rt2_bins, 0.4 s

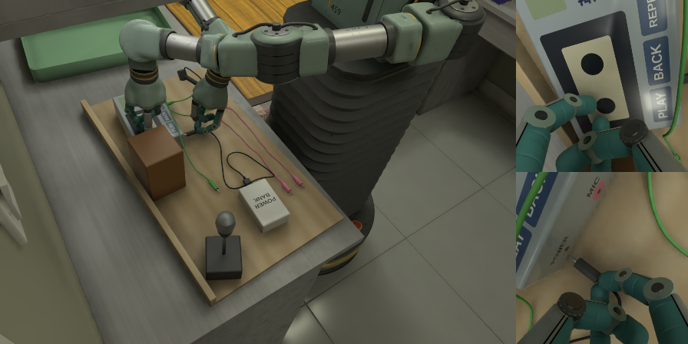R 466 -78 812, 35 0 -94, -94 0 -35, 12, tips 0 29 102, 7 1 143, -6 1 143. L 594 -95 861, 8 2 -100, -97 -21 -9, 23, tips 0 -28 102, 13 -8 147, -13 -9 147. Base. Camera 786 586 1578, -39 -48 -79, -84 53 10

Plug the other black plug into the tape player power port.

0 130 125 128 128 128 126 237 128 128 128 128 128 128 128 128 128 128 128 128 128 128 128 205 128 128 128 128 128 128 128 128 128 128 128 128
